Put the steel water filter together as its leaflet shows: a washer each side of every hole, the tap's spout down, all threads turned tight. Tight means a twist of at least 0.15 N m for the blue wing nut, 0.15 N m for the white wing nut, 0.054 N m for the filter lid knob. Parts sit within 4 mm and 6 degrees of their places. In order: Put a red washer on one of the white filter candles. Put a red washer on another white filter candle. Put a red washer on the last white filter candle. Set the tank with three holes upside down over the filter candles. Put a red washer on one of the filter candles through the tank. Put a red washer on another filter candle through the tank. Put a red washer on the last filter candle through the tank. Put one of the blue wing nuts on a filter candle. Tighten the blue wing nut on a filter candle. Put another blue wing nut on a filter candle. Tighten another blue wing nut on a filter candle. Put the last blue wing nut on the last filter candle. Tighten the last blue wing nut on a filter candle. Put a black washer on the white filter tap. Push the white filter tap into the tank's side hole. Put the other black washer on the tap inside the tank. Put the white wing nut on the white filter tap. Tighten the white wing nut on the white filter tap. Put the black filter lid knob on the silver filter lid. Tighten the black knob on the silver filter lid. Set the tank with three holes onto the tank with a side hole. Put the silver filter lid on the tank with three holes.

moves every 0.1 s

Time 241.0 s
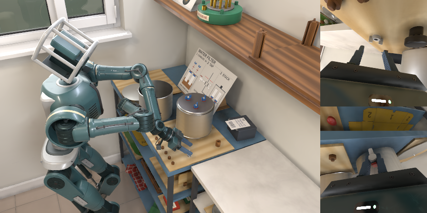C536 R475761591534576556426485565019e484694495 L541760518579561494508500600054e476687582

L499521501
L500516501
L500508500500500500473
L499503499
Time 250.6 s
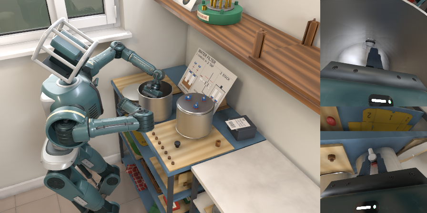C536 R474761591533576556425485565019e484694495 L481759602465584459424500565000e437690659

L500520500
L505520494e513503492
L511514489e518501489
L515505487e517501489
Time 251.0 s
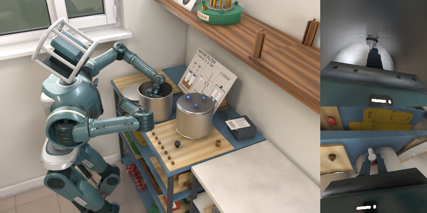C536 R475761591534576555426486566019e484694495 L483765601464584459424500565000e441691657

L515499486
L514492487
L510486490
L505481495
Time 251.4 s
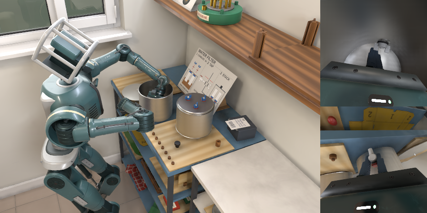C536 R475760590535576556426485566019e484694495 L488763596464584459424499565000e446691653

L499480500
L493482504
L488485508
L488491509
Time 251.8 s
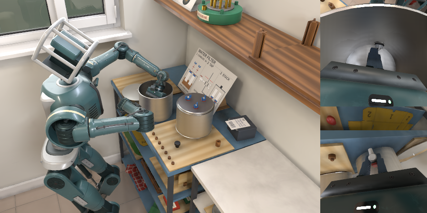C536 R475760591534575556425485565019e484694495 L486756597465584459424500565000e442688656

L493496506
hold
hold
hold
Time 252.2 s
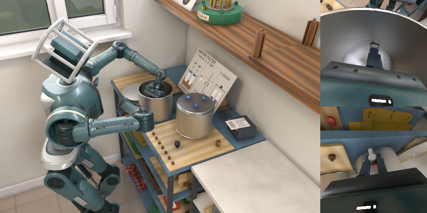C536 R475761591534576556426485565019e484694495 L484755599464584459424500565000e440688657

L494503506
L488507511
L487513511
L491517507
